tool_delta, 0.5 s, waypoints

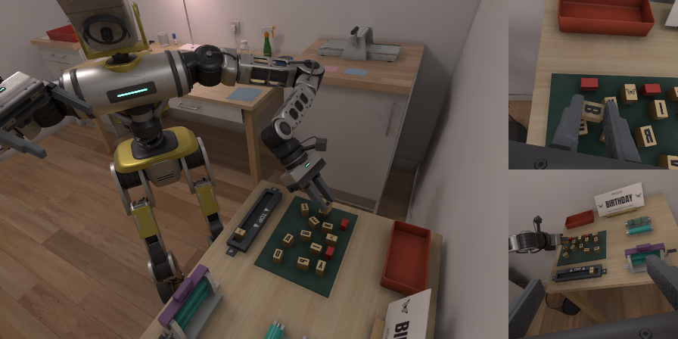R -365 244 448, 86 46 -21, -32 15 -94, 110. L 135 533 503, 54 72 -44, -65 2 -76, 23. Base. Camera 605, -5 64 77, 100 8 0

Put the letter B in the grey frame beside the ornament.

R500500500 L440592437440505573477 B500500500
